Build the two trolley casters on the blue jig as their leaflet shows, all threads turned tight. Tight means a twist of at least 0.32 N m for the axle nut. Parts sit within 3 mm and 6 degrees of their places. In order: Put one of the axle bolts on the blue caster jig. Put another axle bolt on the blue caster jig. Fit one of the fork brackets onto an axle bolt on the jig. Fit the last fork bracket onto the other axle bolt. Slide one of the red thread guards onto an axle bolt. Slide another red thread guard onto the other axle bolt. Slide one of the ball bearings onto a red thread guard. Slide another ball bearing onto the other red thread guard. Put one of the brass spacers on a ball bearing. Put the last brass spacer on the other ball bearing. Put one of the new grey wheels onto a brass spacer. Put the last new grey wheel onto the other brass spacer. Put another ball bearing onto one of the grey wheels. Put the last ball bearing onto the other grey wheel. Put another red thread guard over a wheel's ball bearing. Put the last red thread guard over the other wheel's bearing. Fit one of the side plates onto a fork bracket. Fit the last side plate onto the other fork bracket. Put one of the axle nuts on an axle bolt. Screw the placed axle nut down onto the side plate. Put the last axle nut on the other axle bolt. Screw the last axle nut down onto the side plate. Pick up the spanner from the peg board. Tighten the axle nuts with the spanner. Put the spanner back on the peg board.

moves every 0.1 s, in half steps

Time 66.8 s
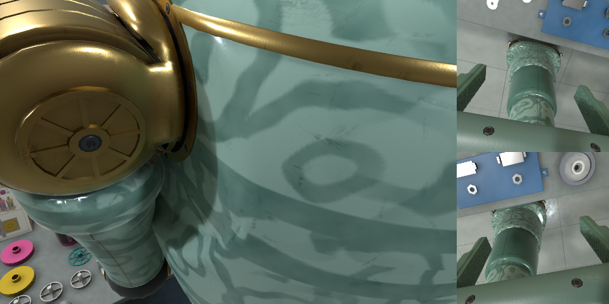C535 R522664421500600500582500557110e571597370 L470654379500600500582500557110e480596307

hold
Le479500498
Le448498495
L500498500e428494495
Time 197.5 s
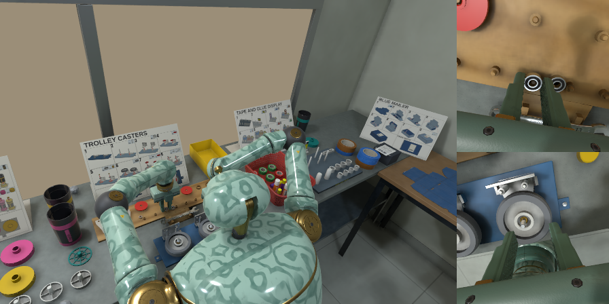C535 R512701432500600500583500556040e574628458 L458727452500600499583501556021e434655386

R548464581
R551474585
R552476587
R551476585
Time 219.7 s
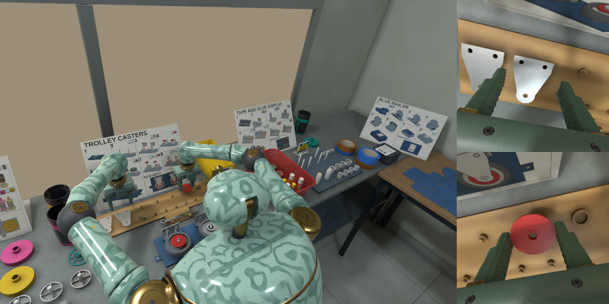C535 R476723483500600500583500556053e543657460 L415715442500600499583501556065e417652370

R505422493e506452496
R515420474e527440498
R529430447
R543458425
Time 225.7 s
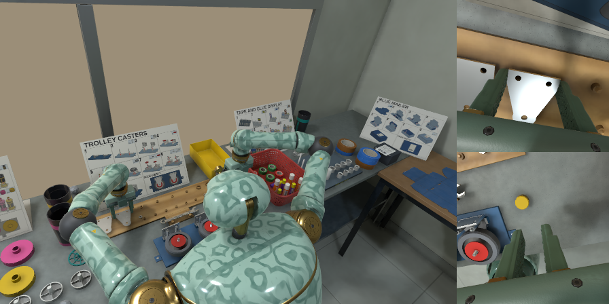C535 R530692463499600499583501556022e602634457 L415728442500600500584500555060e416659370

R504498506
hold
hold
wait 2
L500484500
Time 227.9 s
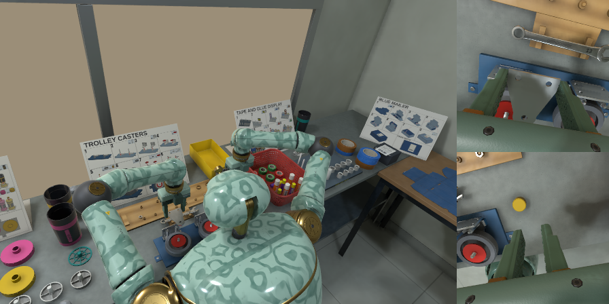C535 R530692464500600499583501556022e602634457 L473708430499600500583501555060e429635376

L597500481
L586502482
L567506485
L541516489
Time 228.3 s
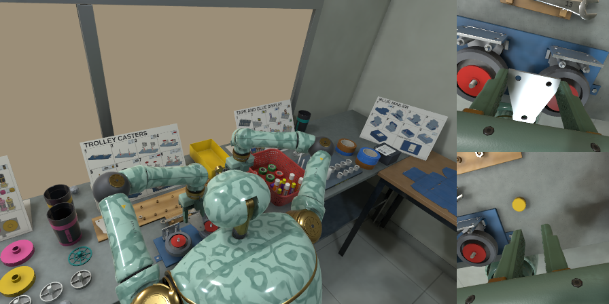C535 R531692464500600500583501556022e602634457 L492709427500600500583501555060e439633382

L522524494500500500500
L508518497
hold
hold
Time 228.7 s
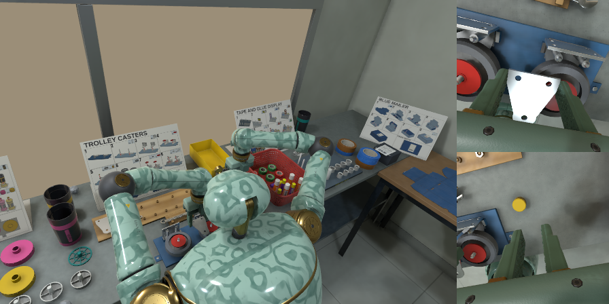C535 R531692464500600500583501556022e602634457 L494712426500600499583501555060e441634384

hold
L507500514
L514500528
L518500538
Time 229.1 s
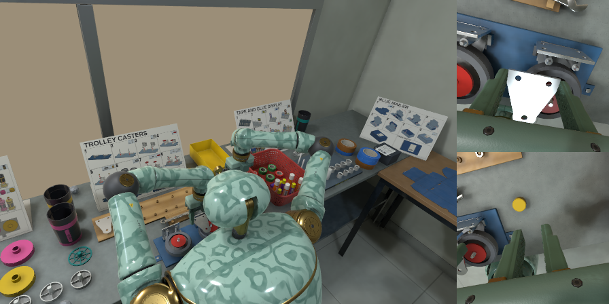C535 R531692464500600500583501556022e602634457 L496713430499600499583501555060e443635385

L521500542
L521500537500500500500
L516500529
L508498517
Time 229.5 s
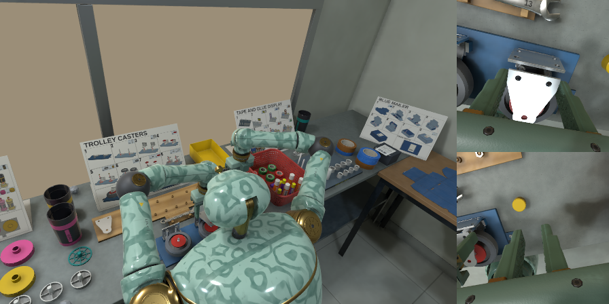C535 R531692464500600500583501556022e602634457 L500713438499600499583501555060e449638390

hold
hold
hold
L501500498
L499504497
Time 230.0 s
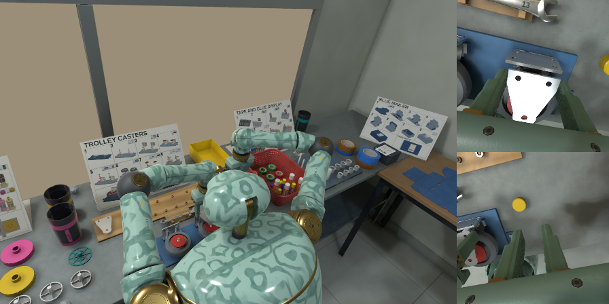C535 R531692464500600500583501556022e602634457 L500713438499600499583501555060e450639390

L499508497
L499510497
L499510497
L500508500
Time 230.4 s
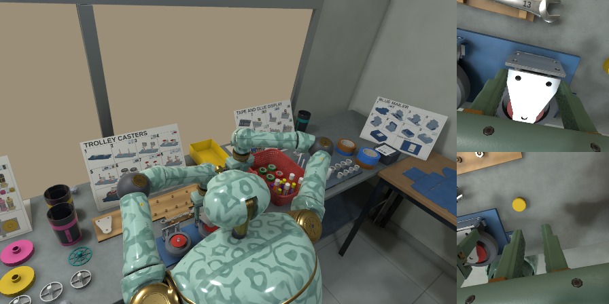C535 R531692464500600499583501556022e603634457 L500715438499600499583501555060e449640390

L500508500
L501510498
L501512498
R500500500 L501514498
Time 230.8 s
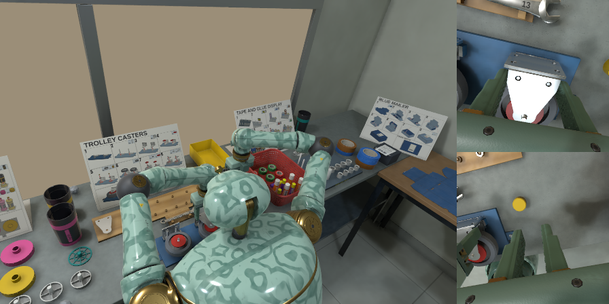C535 R531692464500600500583501556022e602634457 L500717438500600500583500555060e449640391

L500498500500500500500
L499490502500500500500
hold
hold
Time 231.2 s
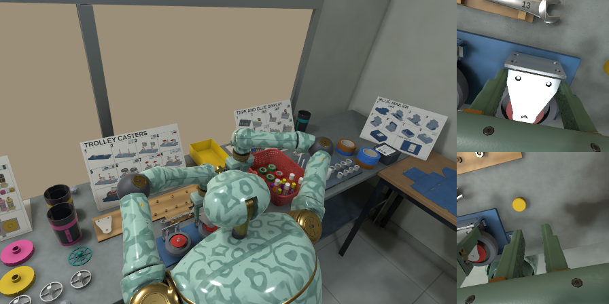C535 R531692464500600500583501556022e602634457 L500716438500600499583501555060e449641391

hold
hold
L502494496
R501498498 L501492498
L500492500
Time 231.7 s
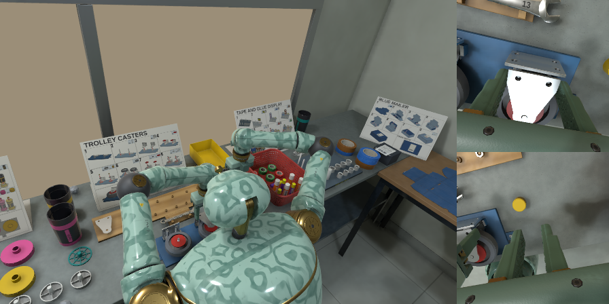C535 R531692464500600500583501556022e602634457 L500716438500600499583501555060e449640390

hold
L501498498
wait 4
L500500500
L498504499
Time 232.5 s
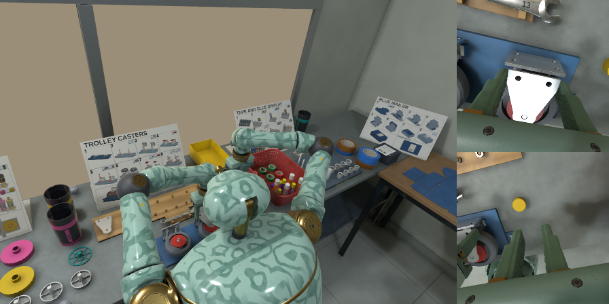C535 R531692464500600500583501556022e602634457 L500715438500600499583501555060e449640390

L499508497
L501510498
L501510498
L501506498
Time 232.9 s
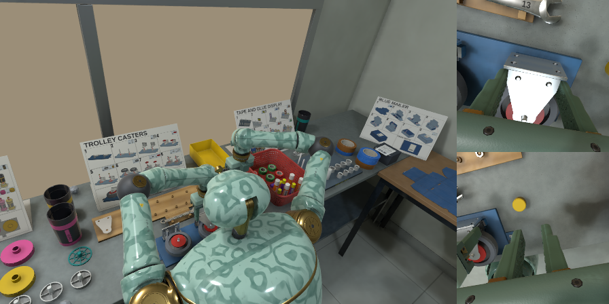C535 R531692464500600499583501556022e602634457 L500718438500600499583501555060e449641391

hold
hold
L500502500502500501510
L500502500502500501507
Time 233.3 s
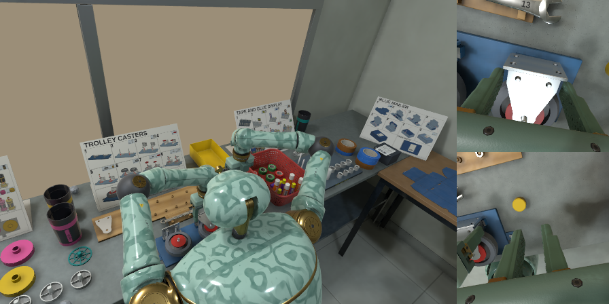C535 R531692464500600499583501556022e602634457 L500718438500600500583500555070e449641391

hold
hold
R496502500 L501492498
R482512506 L501474498
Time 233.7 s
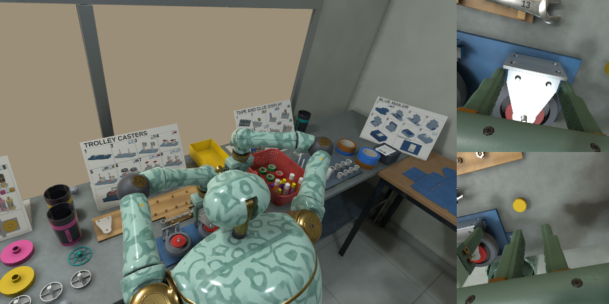C535 R530692464500600500583501556022e602634457 L500717438500600500583500555067e449641391

R466526514 L492458499
R444540524 L467448497
R428550530 L441452495
R421556532 L416474493
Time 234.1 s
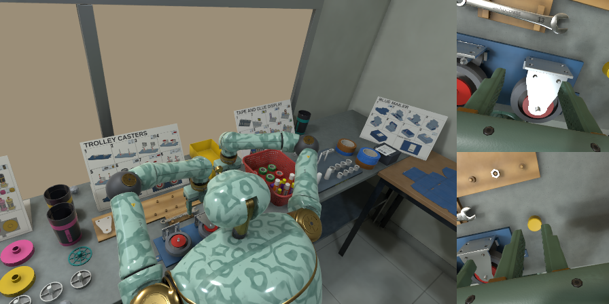C535 R517702470500600499583500556022e590637461 L491707437500600500583500555067e444636386

R420558533 L401496493
R423556532 L397504493
R431552529 L397502493
R449538522 L397502491
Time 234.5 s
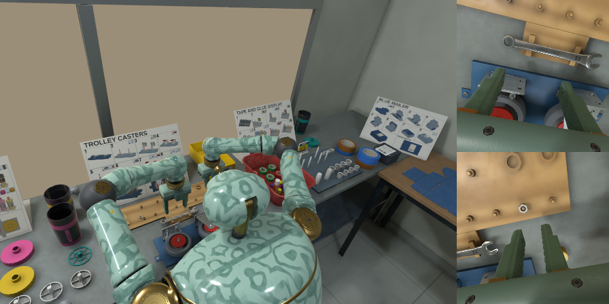C535 R502714477501600499583500556022e573644465 L468708436500600500583500555067e430638378

R466524514 L397502491
R484510506 L397502491
L397502491499498502497
L397502491
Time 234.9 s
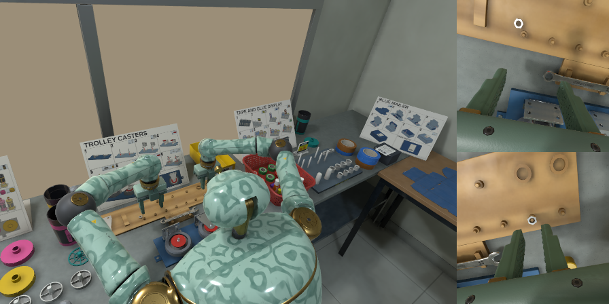C535 R499716478500600499583500556022e568646465 L445708434500600500583500556064e419641369

L397502491
L397502491500500500500
L397504491
L399506492
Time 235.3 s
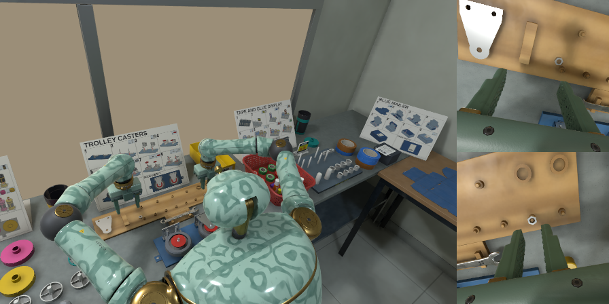C535 R499716478500600500583501556022e568646465 L422709432500600500583500556064e413646362

R501500498 L401510493
L405518494
L415524494
L439524496
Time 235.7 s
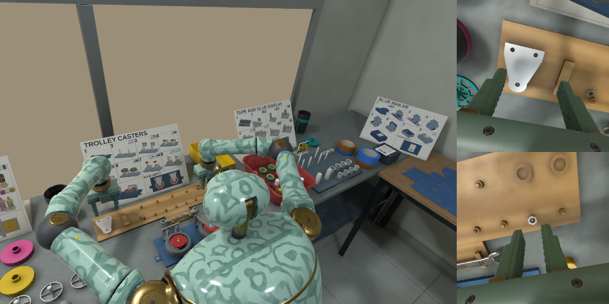C535 R498716478500600500583500556022e568646465 L403714431500600499583500556064e410652359

L460518496
L483508499
hold
hold
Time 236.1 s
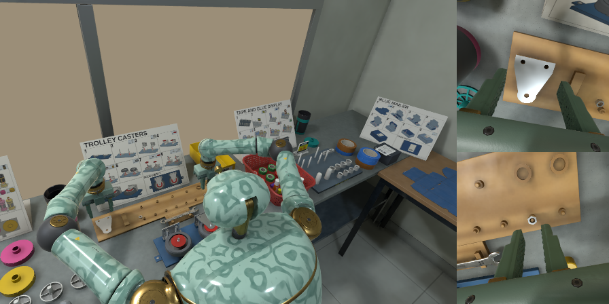C535 R499716478500600500583500556022e568646465 L399715431500600500583501556064e409654359

L503498499
L501502498
L502518501
L501534503
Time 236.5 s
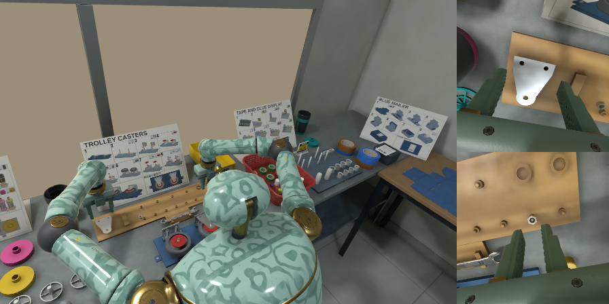C535 R499716478500600500583500556022e568646465 L399718431500600500583501556064e409655359

L501540503
L502538501
L501534498e500512504
L501528498
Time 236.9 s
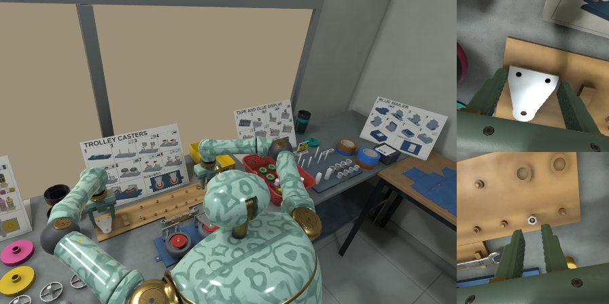C535 R499716478500600500583500556022e568646465 L399727431500600499583501556064e409659361

L500514500
hold
hold
L503498499500502500460
L501498498500500500460
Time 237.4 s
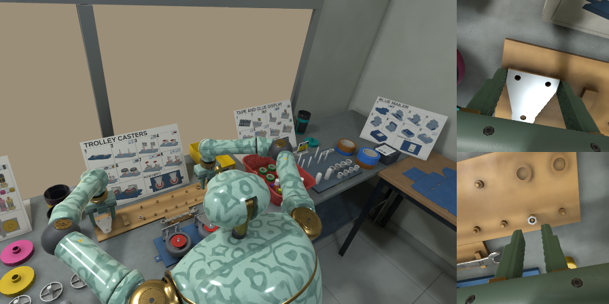C535 R499716478500600500583500556022e568646465 L399728431500600500583501555059e409660361

L501498498500500500460
L501498498500500500490
L500498500500500500490
L500498500500500500490
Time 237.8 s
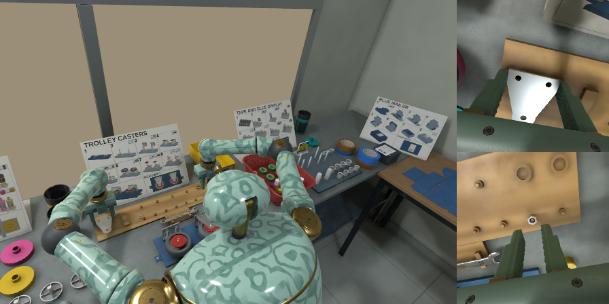C535 R499716478500600500583500556022e568646465 L399728432500600499583501556060e409660361

hold
hold
L501482498
L501464498
L503444499
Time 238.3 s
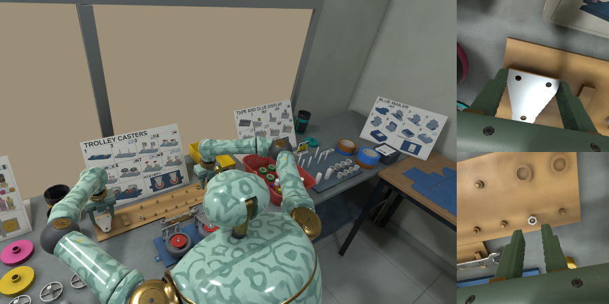C535 R498716478500600500583500556022e568646465 L399724431499600500583501556060e409658360

L505432498
L521424492
L545428482
L570456473
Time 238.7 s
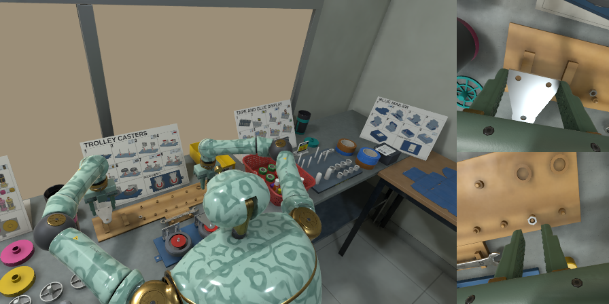C535 R499716478500600500583500556022e568646465 L404709430499600500583501556060e409650357

L588484466
L594498462e497472477
L597500461
L597500461
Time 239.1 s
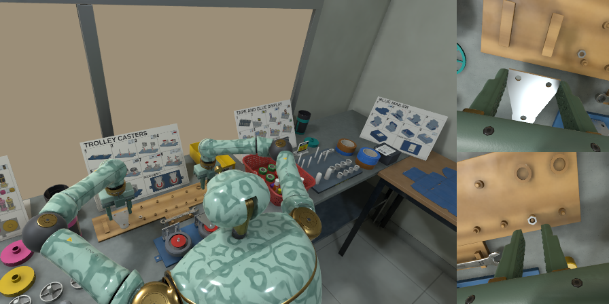C535 R499716478500600499583501556022e568646465 L423708422499600500583501556060e408644352

L597500461
L597500461
L599500462498498499500
L597500461
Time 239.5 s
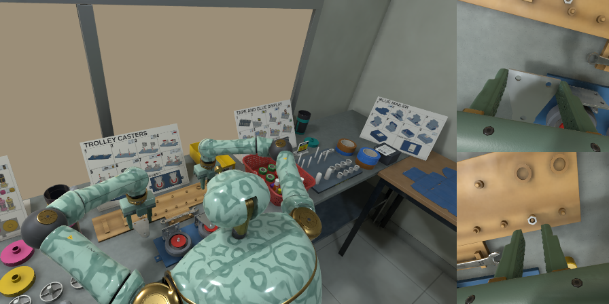C535 R499716478500600500583500556022e568646465 L444708414499600500583501556060e410639352

L594500462
L584504466501500498500
L567508474
L544518484
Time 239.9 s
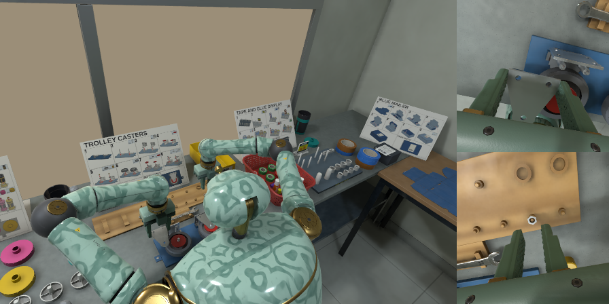C535 R499716478500600500583500556022e568646465 L462709408499600500583501556060e414635357

L524526491
L509520495
hold
hold
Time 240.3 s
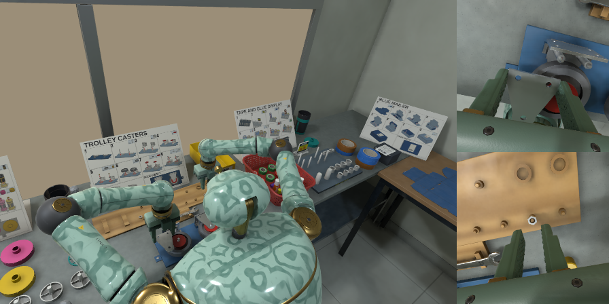C535 R499716478500600500583500556022e568646465 L465713406499600500583500556060e415636359

hold
L508498512
L515500526
L521500537500498500500
